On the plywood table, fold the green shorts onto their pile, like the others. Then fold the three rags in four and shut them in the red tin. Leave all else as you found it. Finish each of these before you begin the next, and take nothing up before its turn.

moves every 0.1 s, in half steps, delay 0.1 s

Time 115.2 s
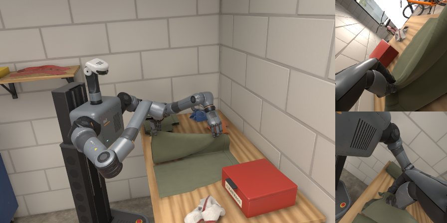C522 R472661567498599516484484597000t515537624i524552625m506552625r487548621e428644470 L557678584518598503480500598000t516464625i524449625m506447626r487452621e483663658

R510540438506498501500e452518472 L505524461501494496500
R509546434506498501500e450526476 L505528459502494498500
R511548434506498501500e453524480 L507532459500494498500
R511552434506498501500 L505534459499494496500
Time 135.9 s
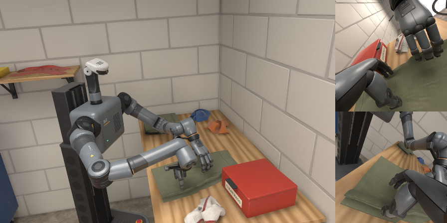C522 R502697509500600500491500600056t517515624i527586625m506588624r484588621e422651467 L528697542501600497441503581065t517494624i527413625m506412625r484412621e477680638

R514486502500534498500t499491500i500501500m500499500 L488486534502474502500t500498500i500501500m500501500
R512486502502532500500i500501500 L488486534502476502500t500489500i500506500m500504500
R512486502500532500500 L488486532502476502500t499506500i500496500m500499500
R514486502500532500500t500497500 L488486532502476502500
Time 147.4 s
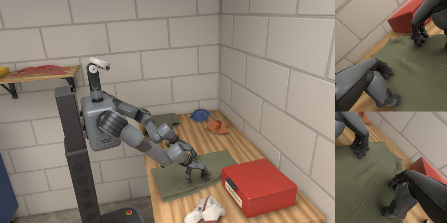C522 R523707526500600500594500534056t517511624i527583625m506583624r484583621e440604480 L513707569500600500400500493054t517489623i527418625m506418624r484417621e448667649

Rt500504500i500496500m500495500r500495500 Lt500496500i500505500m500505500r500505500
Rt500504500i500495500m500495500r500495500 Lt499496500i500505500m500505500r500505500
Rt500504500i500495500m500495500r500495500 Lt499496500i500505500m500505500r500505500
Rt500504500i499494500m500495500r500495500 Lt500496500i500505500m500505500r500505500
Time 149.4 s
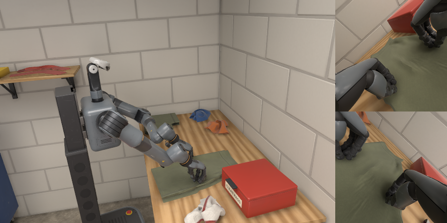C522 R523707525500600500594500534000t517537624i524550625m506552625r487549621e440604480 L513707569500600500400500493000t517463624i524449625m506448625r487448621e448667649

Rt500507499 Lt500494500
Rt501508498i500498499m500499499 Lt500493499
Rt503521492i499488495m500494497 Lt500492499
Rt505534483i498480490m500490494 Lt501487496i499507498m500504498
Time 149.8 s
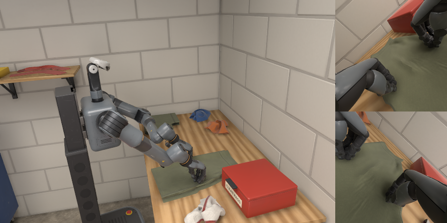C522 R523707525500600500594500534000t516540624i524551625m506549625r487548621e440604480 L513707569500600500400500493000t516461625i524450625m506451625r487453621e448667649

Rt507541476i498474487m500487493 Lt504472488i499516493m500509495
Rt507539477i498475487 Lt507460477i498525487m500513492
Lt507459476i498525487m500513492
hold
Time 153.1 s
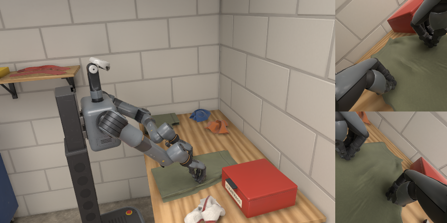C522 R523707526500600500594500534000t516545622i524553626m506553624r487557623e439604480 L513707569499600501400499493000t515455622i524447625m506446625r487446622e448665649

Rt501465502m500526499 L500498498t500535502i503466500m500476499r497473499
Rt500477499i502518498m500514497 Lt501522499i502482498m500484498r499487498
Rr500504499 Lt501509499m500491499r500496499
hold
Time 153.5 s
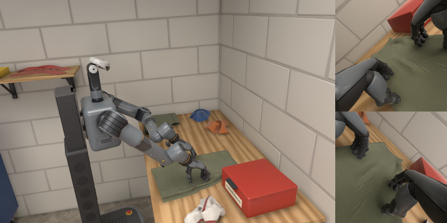C522 R523707526500600500594500534060t517509624i527585625m506586625r484585621e440604480 L513706569499600500400499493059t516491624i527414625m506417625r484414622e448665649

hold
Rr500501500
hold
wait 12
R500502500 L500504500e503494504
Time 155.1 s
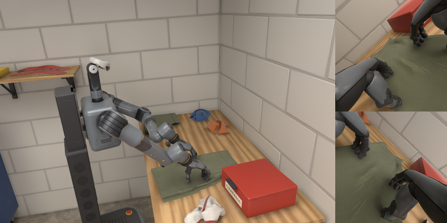C522 R523707526500600500594500534065t516506623i527587625m506587624r484587621e440604480 L513706569499600500400499493063t517493624i527413625m506413625r484413621e448665649

R500506500 L500508500e505490505
R500508500 L500508500e505488505
R500508500 L500508500e505488505
R500506500 L498508500e503494504
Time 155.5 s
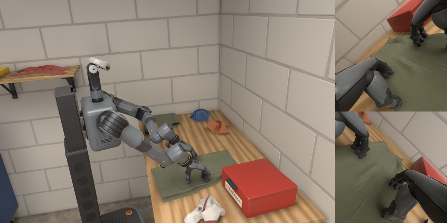C522 R523708526500600500594500534065t516506623i527587625m506587624r484587621e440605480 L513708569499600500400499493063t517493624i527413625m506413625r484413621e450663650

R500508500 L498508500
hold
R500504500500500502500t501501500
hold
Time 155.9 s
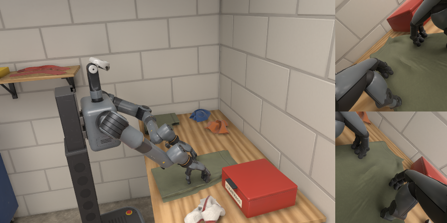C522 R523709526500600500594500534065t516506623i527587625m506587624r484587621e441605480 L513709569500600500400500493064t517493624i527413625m506413624r484413621e450662650

hold
Rt500504500i500497500m500497500r500497500 Lt500496500i500503500m500503500r500502500
Rt500506500i499495500m500495500r500495500 Lt500494500i499505500m500505500r500505500
Li499506500
Rt500505500i499495500m500495500r500495500 Lt500495500i499505500m500505500r500505500
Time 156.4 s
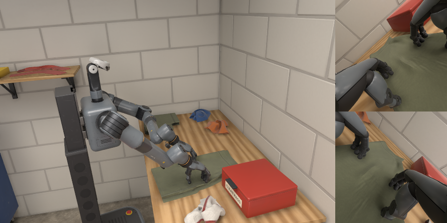C522 R523709526500600500594500534058t517510623i527584625m506584624r484583621e441605480 L513709569500600500400500493057t517489624i527416625m506415624r484416621e450662650

Rt500505500i500495500m500495500r500495500 Lt500496500i499505500m500505500r500505500
Rt500505500i500495500r500495500 Lt500496500i500505500m500505500r500505500
Ri500495500m500496500r500495500 Lt500496500i500505500m500505500r500505500
Rt500505500i500495500m500495500r500495500 Lt500496500i500505500m500505500r500505500
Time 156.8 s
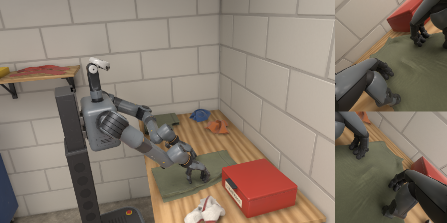C522 R523709526500600500594500534051t516513623i527580625m506580624r485577621e441605480 L513709569500600500400500493050t517487624i527420625m506419624r485422621e450662650

Ri500495500r500495500 Lt500496500i500505500m500505500r500505500
Rt500505500i500495500m500496500r500495500 Lt500496500i500505500m500505500r500505500
Ri500495500m500496500r500495500 Lt500496500i500505500m500505500r501506500
Rt501505500i500495500m500496500r500495500 Lt500495500i500505500m500505500r501506500
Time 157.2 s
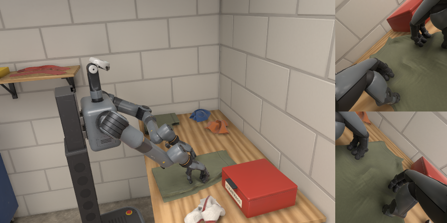C522 R523709526500600500594500535044t516516624i526576625m506576624r485571621e441605480 L513709569500600500400500493043t517484624i526424625m506424624r485428621e450662650

Ri500495500m500496500r500495500 Li500505500m500505500r501506500
Rt501505500i499495500m500496500r500495500 Lt500495500i499505500m500505500r501506500
R500506498t500505500i499494500m500496501r500495500 Lt500494500i499506500m500505500r501506500
Rt500505500i499494500m500496501r500495500 Li499506500m500505500r501506500
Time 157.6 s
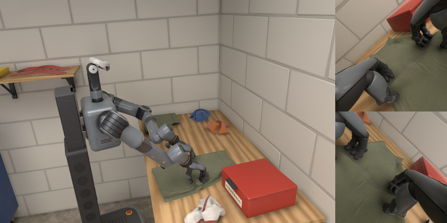C522 R523709526500600500594500535037t517518624i526572625m506572624r486565621e441605480 L513708569500600500400500493035t516480624i526429625m506429625r486436621e450662650

Rt500506500i499494500m500495500r500495500 Lt500494500i499506500m500505500r501506500
Rt500506500i499493500m500494500r500495500 Lt500493500i499507500m500505500r501506499
Rt500506500i499493500m500494500r500495500 Lt500493500i499507500m500505500r501506499
Rt500507500i499492499m500495500r500495500 Lt500493499i499508499m500505500r501506500
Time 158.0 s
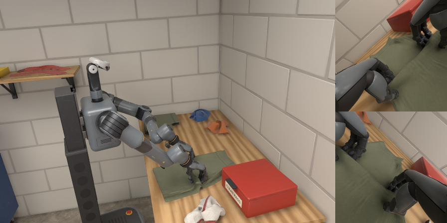C522 R523709526500600500594500535027t516523624i525566626m506566625r486559621e441605480 L513708569500600500400500493023t516474624i525435626m506434625r487443621e450662650

Rt500507500i499491499m500494500r500495500 Lt501492499i499508499m500505500
Rt500507499i499492499m500494499r500495500 Lt501492499i499508499m500506500r500505500
Rt500508499i499493499m500494499r500494500 Li499507500m500506500r501506500
Rt501508499i499493499m500494499r501494500 Lt500494500i499507500m500506500
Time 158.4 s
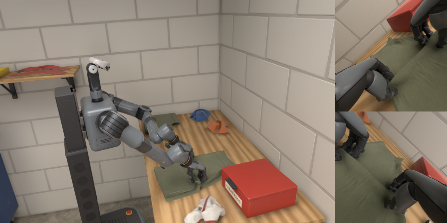C522 R522709526500600500594500535016t516527624i525559625m506560624r487554621e441605480 L513708569500600500400500493012t517469624i525441626m506440625r487449621e450662650

Rt501503499i499493499m500495500r501494500 Lt500498499i499508499m500506499
Ri500498499m500496500 Lt500498499i499509498m500507499
Rm500495500 Li500504498m500507499r500502499
Rm500495500r500498499 Lm500507499
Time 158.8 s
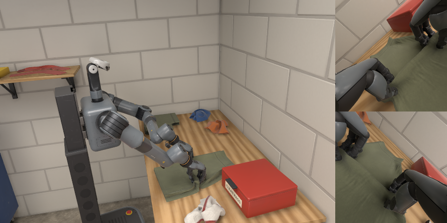C522 R523709526500600500594500535014t517526624i524558625m506556625r487549622e441605480 L513708569500600500400500493010t516471624i524446626m506445626r487452622e450662650

Rm500497500 Lt500495499i500504499m500502499
Rt502519495i499491497m500496497r500502499 Lt502481494i499512496m500506496
Rt503533488i499483493m500492495 L500508502t504467487i498521492m500510494
Rt505543480i498478489m500489493 Lt506458479i498526487m500513492
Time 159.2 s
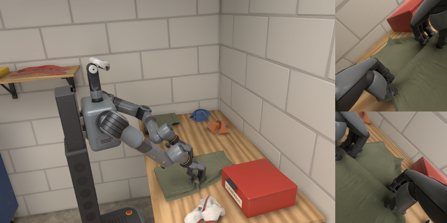C522 R522709526499600500594501535005t518532623i524554623m506553623r487550621e441605480 L513708569500600500400500493004t516468623i524448625m506446625r487452621e450662650

Rm500490495 Lt506460480m500512493
Rm500489495r500499500 Li498525487m500513493
Ri498480490 Lt506461480
Rt505538481m500488495r500498500 Li498526487m500514493
Ri498479490 Lt506460480
Rr500498500
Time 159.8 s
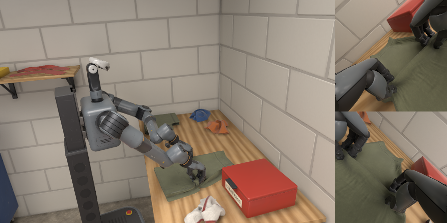C522 R522709526499600500594501535003t518534623i524553624m506553624r487549621e441605480 L513708569500600500400500493002t516466623i524448625m506446625r487452621e450662650

Ri498478490m500487494 Li498527486
Rt505539480 Lt506460479m500515492
Ri498478489
Ri498477489m500487494
hold
Rt505540480m500486494
Ri498477488m500486493
Rt505541479
Ri498476488m500486493
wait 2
Rt505542479
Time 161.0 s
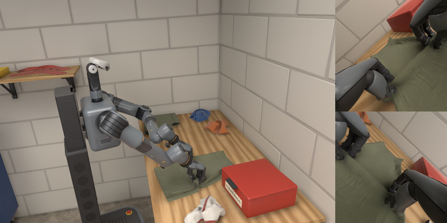C522 R522708526500600500594500535003t518533624i524552625m506552625r487548621e441605480 L513708569500600500400500493002t516466623i524448625m506447625r487452621e450662650

Rm500485493
Ri498476488
Rm500485492
Rt505543478i498475488m500485492
hold
Ri498475487m500484492
Ri498475487
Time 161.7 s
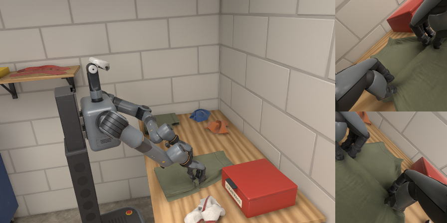C522 R522708526500600500594500535002t518533624i524551625m506551626r487548621e441605480 L513708569500600500400500493002t516466623i524448625m506447625r487452621e450662650

Rt505544477
Ri498475487
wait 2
R501486496 L503488504
R501464496 L503466504
R501452496 L501452504
R500446498m500484491 L499446504
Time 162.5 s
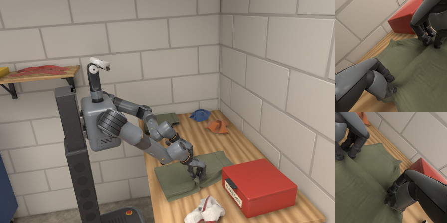C522 R523702526499600500594501534002t518533624i524551625m506551626r487548621e437600482 L513702569499600500400499493001t516465623i524448625m506447625r487452621e451661650

R498446498500500498500 L499446506
R500446498 L501448504500500498500
R502446498 L501448504e508476503
R500448498 L499448506e508474503
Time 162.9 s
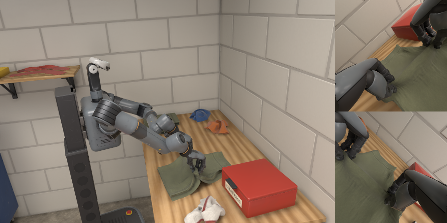C522 R523691526500600501594500534002t518533624i524551625m506551626r487548621e433591487 L513691569500600499400500493001t516465623i524448625m506447625r487452621e452657651

R498448502e480458531 L499446510
R499448506e475474522 L498448512
R499448506e471488508 L498448512e510466511
R499448506e469500496 L500448514e512450515
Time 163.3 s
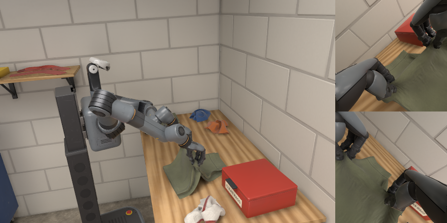C522 R522680528500600501594500534002t518533624i524552625m506551626r487548621e428585491 L513680570500600499400500493001t516465623i524448625m506447625r487452621e454651652

R497448508498498500500 L500448514e511444519
R497446508 L498448514502500500500e509440519
R497446508 L498448514e506440517
R499446508 L498446514e506442511
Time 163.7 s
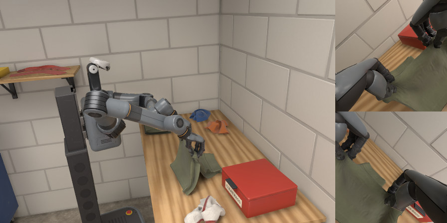C522 R522669530500600500594500535002t518533624i524552625m506551626r487548621e422586490 L513669572500600500400500493001t516465623i524448625m506447625r487452621e456639655

R499448506 L498448514e502444514
R499446506500498500500e484514488 L498448512e500444512
R497446508e485528482 L498448514e497454510
R498450512e490524485 L498450518
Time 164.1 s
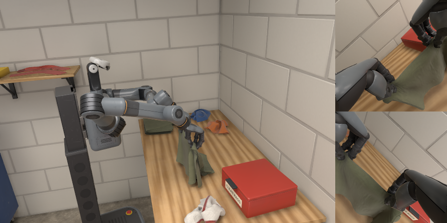C522 R522658532500600501593500536002t518533624i524552625m506551626r487548621e419589488 L512658575500600500400500493001t516465623i524448625m506447625r487452621e456628658

R497454521500498500500 L498454529502500498500
R494460531502498498500 L495460539504500497500
R493462537504498497500 L494464545504500497500
R493464537504498497500 L494464545504500497500
